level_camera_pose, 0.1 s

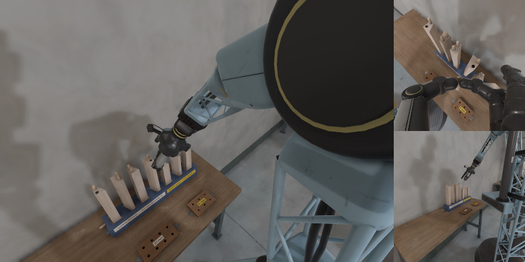R -158 543 479, -55 83 6, 12 1 99, 2, tips 0 -15 157, 30 100 174, 0 10 160, -30 106 172. Base. Camera 908, 0 64 77, 100 0 0
R460636370445583506512501599002t500500500i500500500m500500500r500500500 B500500500

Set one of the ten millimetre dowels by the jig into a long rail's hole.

R458637372431572508512501599000t500503498m500496498r500505496
